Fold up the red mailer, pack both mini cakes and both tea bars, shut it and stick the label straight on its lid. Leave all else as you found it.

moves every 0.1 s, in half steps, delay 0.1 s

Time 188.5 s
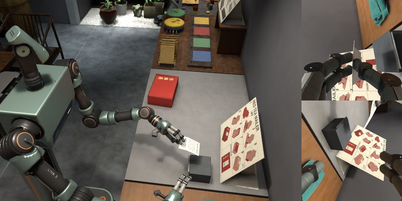C542 R537764404551538577519408533091t500446645i512553647m488554646e430747379 L539762466573522436486597518000t500508646i512495645m488496645e418766515

hold
R496498502
hold
B500503503
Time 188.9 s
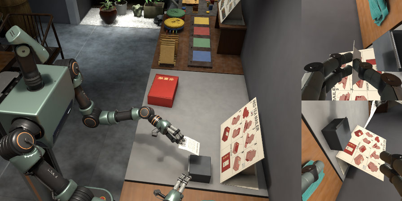C542 R537763404551538577519408533091t500446645i512553647m488554646e430747379 L539762467573522436486597518000t500508646i512495645m488496645e418766515

B500513512
B499527526
L498500510499500498500 B497542540
R499494518497500499500 B496554551
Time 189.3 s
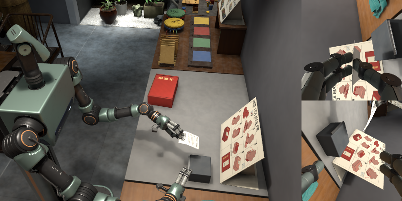C542 R541764423545537581517407533091t500446645i512553647m488554646e436747392 L539762485578523441485597518000t500508646i512495645m488496645e416766527

B496561556
L498496505t500492497i500508497m500509496 B495562558
B495557555
B496550549
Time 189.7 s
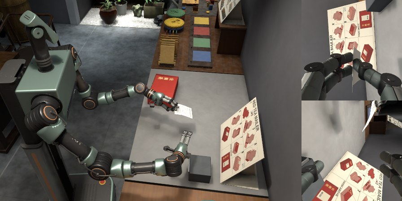C542 R546763478532539587511408537091t500446645i512553647m488554646e448747428 L534762539586522454483597514000t500509646i512495645m488496645e406766558

B498539538
B499524524
B500511512
B502511512
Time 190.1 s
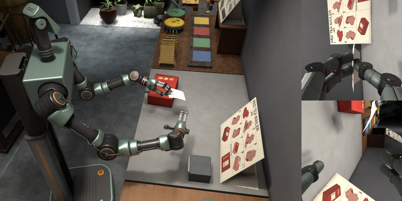C542 R545763504525539589508408538091t500446645i512553647m488554646e451747446 L528762564589522461482598513000t500509646i512496645m488497645e399766572

B506522522
B510538537
B513551549
R498496525 B514559556
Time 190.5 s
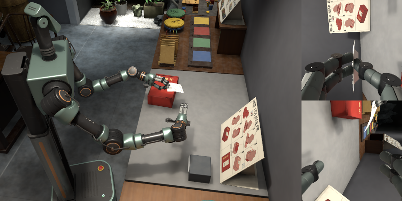C542 R547764531517538591505407537091t500446645i512553647m488554646e458747468 L524761590593522470481597512000t500509646i512496645m488497645e394766589

B514561558
B513557556
B511549549
B509539540
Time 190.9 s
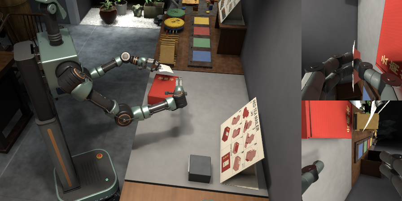C542 R542763585502538592498408538091t500446645i512553647m488554646e464747506 L510762639596522484479597508000t500509646i512496645m488497645e382766615

B506525525
B502510510
hold
hold
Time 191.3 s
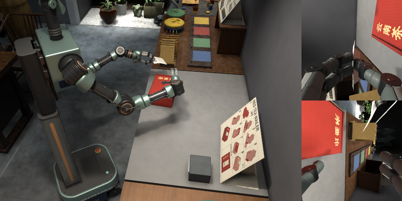C542 R538763599498538592497408538091t500446645i512553647m488554646e465747517 L504762651597522489479597507000t500509646i512496645m488497645e378766622

hold
hold
hold
hold
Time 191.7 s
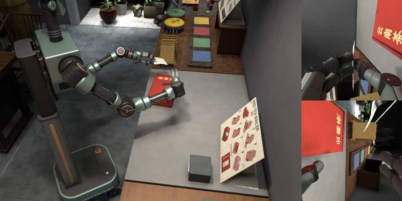C542 R539764598498538592497408538091t500446645i512553647m488554646e465747517 L504762651597522489479597507000t500509646i512496645m488497645e378766622

hold
Lt500491496i500508496m500509495
hold
hold
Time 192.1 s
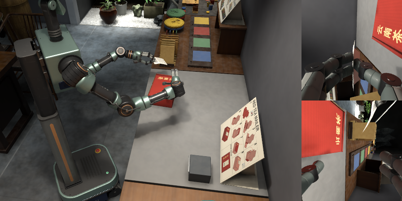C542 R539763598498538592497408538091t500446645i512553647m488554646e465747517 L504762651597522489479597507000t500509646i512496645m488497645e378766622

R499508503 L512504477499514503500
R502526504 L537510440497536508500
R501528502 L545516410492552512500
R500516500 L535518397489558516500
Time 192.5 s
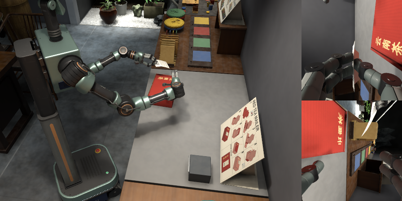C542 R539768599498538592497408538091t500446645i512553647m488554646e465747518 L511765637589527464475596510000t500509646i512496645m488497644e386763624

L519524391485560520500
L511528392479558522500
L505522419481544517500
L500510461491522509500
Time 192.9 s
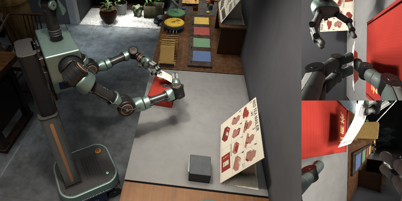C542 R539768599498538592497408538091t500446645i512553647m488554646e465747518 L514770618568530433467594508000t500509646i512496645m488497644e400756626

hold
hold
hold
hold
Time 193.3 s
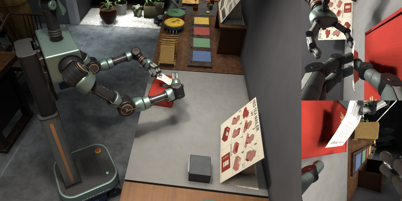C542 R539768599498538592497408538091t500446645i512553647m488554646e465747518 L514770618567530432466594508000t500509646i512496645m488497644e401755626

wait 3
L498500501
R496498506 L503512501500500504500
R494500511 L506526499501500508500
R494500516 L506532499502500510500
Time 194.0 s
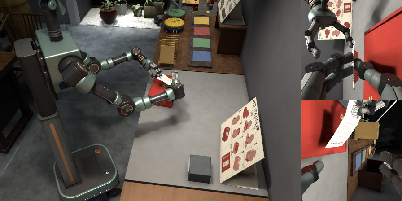C542 R539768599498538592497408538091t500446645i512553647m488554646e465747519 L514772618567532432464593509000t500509646i512496645m488497644e402754626

R496500515 L503530501502500510500
R494500516 L498526501503500507500
R493500514 L494524501503500507500
R493500514 L489524500501500508500
